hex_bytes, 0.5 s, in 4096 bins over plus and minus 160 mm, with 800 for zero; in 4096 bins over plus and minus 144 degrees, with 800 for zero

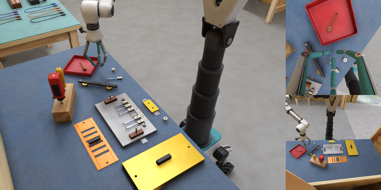R -237 738 1076, -1 100 0, 88 0 48, 24, tips 0 -19 199, 16 9 199, -16 9 199. Base. Camera 808, 0 67 75, 100 0 0

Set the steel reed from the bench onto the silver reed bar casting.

40DAB48DC8007FB691DC6800800800800800800800800800800800800
